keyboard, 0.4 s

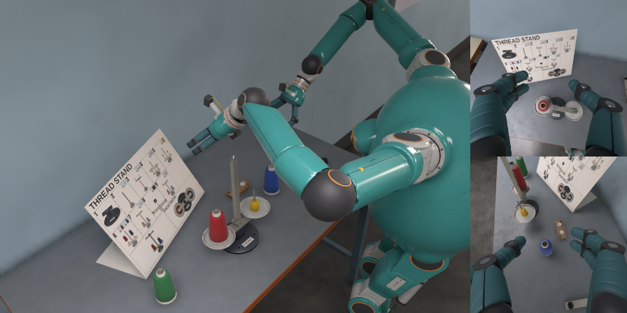R 99 815 1232, -56 71 -43, -61 0 79, 71, tips 0 -45 145, 12 43 147, -12 42 146. L -116 653 928, -57 70 43, 60 0 80, 64, tips 0 41 145, 12 -40 147, -12 -40 147. Base. Camera 1088, -3 61 79, 100 5 0

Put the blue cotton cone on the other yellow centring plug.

R> a2 f87 s14 q7 L> a3 f1 w5
